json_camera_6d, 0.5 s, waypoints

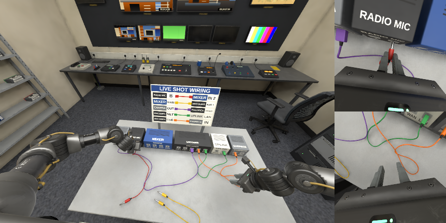R 362 362 598, -23 48 85, 82 -38 43, 35. L -224 267 804, 4 45 89, 100 6 -7, 13. Base. Camera 800, 0 -74 -67
{"right": {"position": [0.362, 0.362, 0.598], "rotation": [-0.528, -0.793, 0.304, 0.818, -0.380, 0.433], "gripper": 0.035}, "left": {"position": [-0.224, 0.267, 0.804], "rotation": [0.090, -0.890, 0.448, 0.995, 0.063, -0.075], "gripper": 0.013}, "base": [0.000, 0.000, 0.000]}

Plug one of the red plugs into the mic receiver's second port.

{"right": {"position": [0.361, 0.362, 0.597], "rotation": [-0.528, -0.793, 0.303, 0.818, -0.380, 0.432], "gripper": 0.035}, "left": {"position": [-0.222, 0.261, 0.810], "rotation": [0.090, -0.891, 0.445, 0.995, 0.063, -0.075], "gripper": 0.000}, "base": [0.000, 0.000, 0.000]}
